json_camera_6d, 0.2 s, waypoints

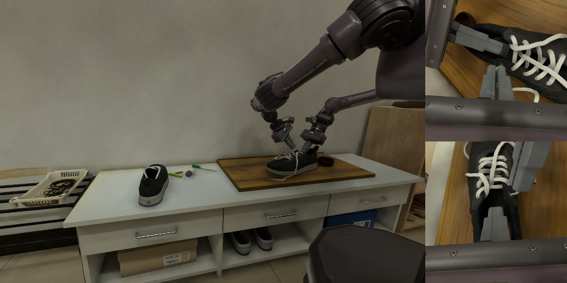R 455 55 1020, -57 82 -6, -42 -24 87, 0. L 405 22 1026, 63 73 25, -61 67 -42, 2. Base. Camera 808, 2 -97 -25
{"right": {"position": [0.455, 0.055, 1.020], "rotation": [-0.702, -0.523, -0.482, -0.424, -0.236, 0.874], "gripper": 0.000}, "left": {"position": [0.405, 0.022, 1.026], "rotation": [0.470, -0.113, -0.875, -0.613, 0.671, -0.416], "gripper": 0.002}, "base": [0.000, 0.000, 0.000]}

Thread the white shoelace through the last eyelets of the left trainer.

{"right": {"position": [0.455, 0.056, 1.020], "rotation": [-0.703, -0.523, -0.482, -0.424, -0.236, 0.874], "gripper": 0.000}, "left": {"position": [0.404, 0.027, 1.025], "rotation": [0.568, -0.276, -0.775, -0.471, 0.664, -0.581], "gripper": 0.005}, "base": [0.000, 0.000, -0.001]}
